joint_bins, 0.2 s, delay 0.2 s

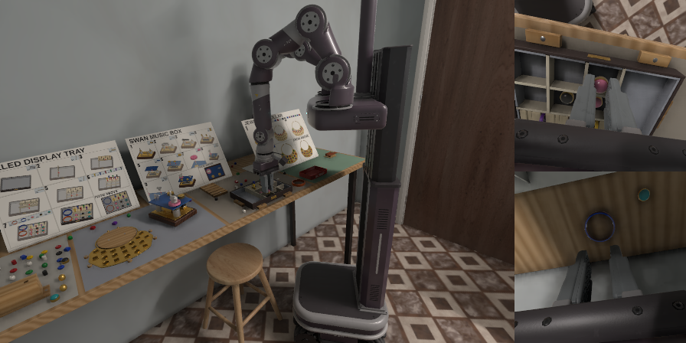R joints 29 53 18 83 1 26 8, 445 -403 136, 0 0 -100, 62 79 1, 26. L joints -3 25 79 76 -8 0 -27, 305 173 47, 0 0 -100, 62 79 0, 16. Torso joints 898. Base. Camera 97 1113 497, 24 -90 -36, -97 -22 -7

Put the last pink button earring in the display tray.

128 147 128 113 126 125 130 48 128 128 128 128 128 128 128 25 128 128 128 128
